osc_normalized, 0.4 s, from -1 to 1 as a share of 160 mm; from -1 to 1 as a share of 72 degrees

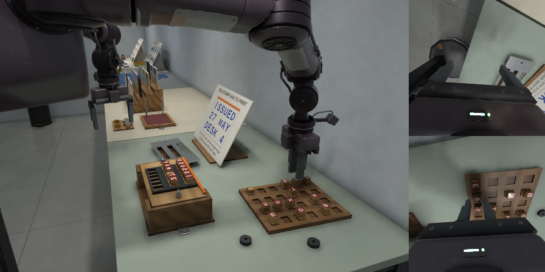R 588 -285 816, 0 0 -100, -45 -89 0, 28. L 330 256 891, 0 0 -100, 99 -13 0, 110. Base. Camera -87 -661 1203, 63 69 -36, 74 -67 -1

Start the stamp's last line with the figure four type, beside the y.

[-0.002, 0.003, -0.006, 0.000, 0.000, 0.000, 0.50, 0.000, 0.000, 0.000, 0.000, 0.000, 0.000, -1.00, 0.000, 0.000, 0.000]
